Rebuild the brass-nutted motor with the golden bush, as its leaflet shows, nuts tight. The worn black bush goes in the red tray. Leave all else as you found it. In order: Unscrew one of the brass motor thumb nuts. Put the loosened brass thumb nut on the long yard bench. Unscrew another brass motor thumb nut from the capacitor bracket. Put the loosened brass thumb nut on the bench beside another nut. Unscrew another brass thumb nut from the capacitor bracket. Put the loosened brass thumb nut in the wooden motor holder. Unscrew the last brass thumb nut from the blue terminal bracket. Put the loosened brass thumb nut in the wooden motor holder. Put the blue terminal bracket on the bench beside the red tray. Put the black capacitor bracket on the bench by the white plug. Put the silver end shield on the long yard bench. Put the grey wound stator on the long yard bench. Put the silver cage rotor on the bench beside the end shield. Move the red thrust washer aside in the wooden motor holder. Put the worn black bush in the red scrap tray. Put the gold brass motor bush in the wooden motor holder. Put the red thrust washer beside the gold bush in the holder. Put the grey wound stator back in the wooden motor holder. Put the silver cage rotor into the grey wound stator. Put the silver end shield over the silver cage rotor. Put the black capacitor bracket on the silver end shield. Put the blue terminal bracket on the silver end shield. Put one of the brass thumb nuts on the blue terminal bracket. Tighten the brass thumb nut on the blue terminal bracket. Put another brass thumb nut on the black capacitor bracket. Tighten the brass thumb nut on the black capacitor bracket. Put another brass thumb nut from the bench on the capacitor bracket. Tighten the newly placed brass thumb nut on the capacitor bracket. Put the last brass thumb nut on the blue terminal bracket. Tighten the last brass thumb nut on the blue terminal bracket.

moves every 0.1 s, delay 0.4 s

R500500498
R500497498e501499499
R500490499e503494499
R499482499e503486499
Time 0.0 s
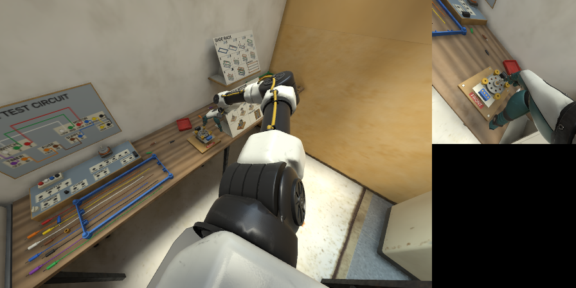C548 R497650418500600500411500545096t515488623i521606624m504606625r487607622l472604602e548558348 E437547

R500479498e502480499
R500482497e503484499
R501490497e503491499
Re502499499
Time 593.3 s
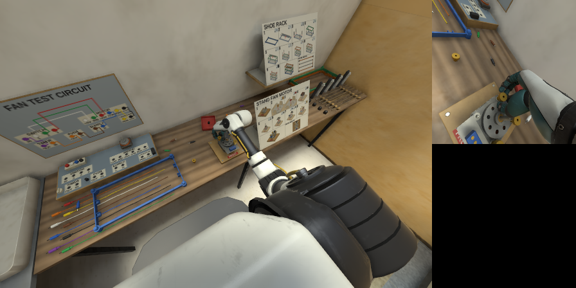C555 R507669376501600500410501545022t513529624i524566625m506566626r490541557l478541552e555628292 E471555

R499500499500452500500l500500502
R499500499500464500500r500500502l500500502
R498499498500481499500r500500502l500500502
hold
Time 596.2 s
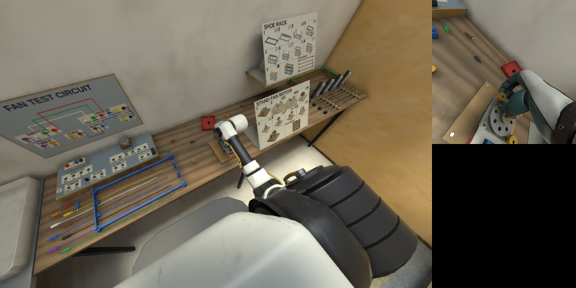C555 R507669376500600500441500581014t514533624i523563625m506562625r490542556l478541551e550633283 E471555

R500501500500449499500
R500500501500443500500i500500501m500501500
R500500501499442501500r500499501l501500501
R499499501499441501500t501499500r500499504l500500503
R499499500499441501500r500499504
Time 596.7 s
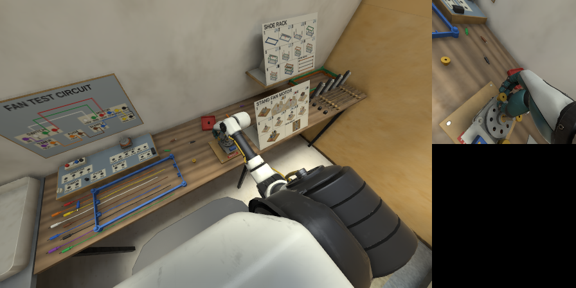C555 R507669376501600500419501559021t514530624i523566625m506565625r490542557l478540552e553631287 E471555

R499499500500446501500i500501499m500501500r500499504l500500503
R499500499500450501500r500500504l500500503
R499500499499458500500r500500504l500500502
R498499498499474499500r500500502l500500502
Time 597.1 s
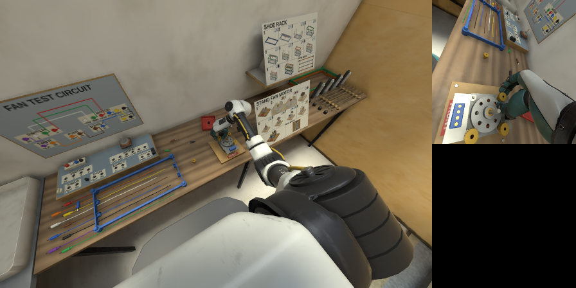C555 R507669376501600500401501484022t514528624i523566626m506566625r490541560l478540554e551622304 E471555

Rr500500502l501499502
Rl501499502
hold
hold
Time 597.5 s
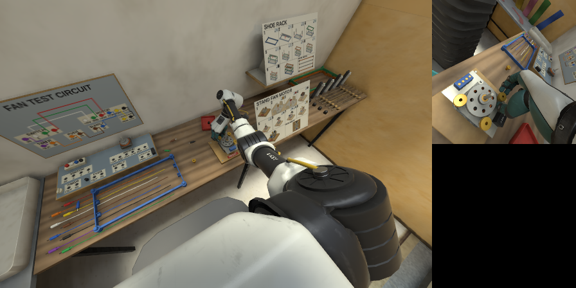C555 R507669376499600500431500427024t515528624i523567625m506567625r490540565l478540557e532608320 E471555

hold
R500501499500501500500t500503500i500497500m500496500
R500501499500504500500
R500501499500519500500i500497500m500496500
R500500499500536500500t500503500i500499500
R501500498500547500500t502520493i499491497m500491496r500500498l500500499
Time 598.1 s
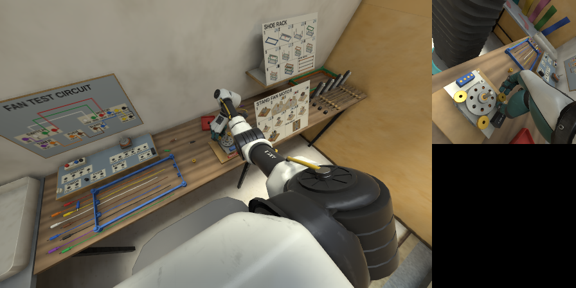C555 R507669376500600500433500426024t515528624i523567625m506567625r490540566l479539559e531607320 E471555

R500500498501553500500t505536483i498482493m499483491r500500497l500500497
R499501498501556500500t507540478i497479492m499479489l501500497
R499500497500558501500t506536481i497481492m499481490r500500497
R498500497500559501500t506533484i496482493m499483492r500500497l501501498
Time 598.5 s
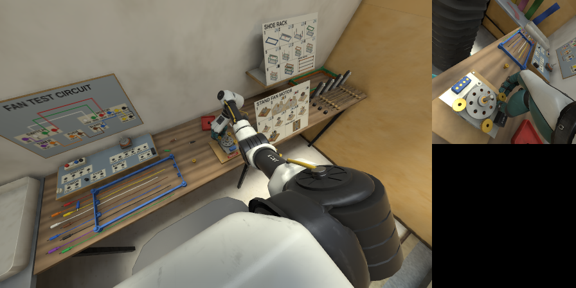C555 R507669376501600500417500444017t515531624i524564625m506562625r490540566l479539559e538613316 E471555

R498500497501558500500t506529487i497485495m498485494l500500498
R498500498501557500500t506523490i497488496m499488495r499500497l500500498
R498500498501543500500t505517494i499492497m500492496l500500498
R498500499501523500500t504511496i499494498m500494497r500501497l500501498
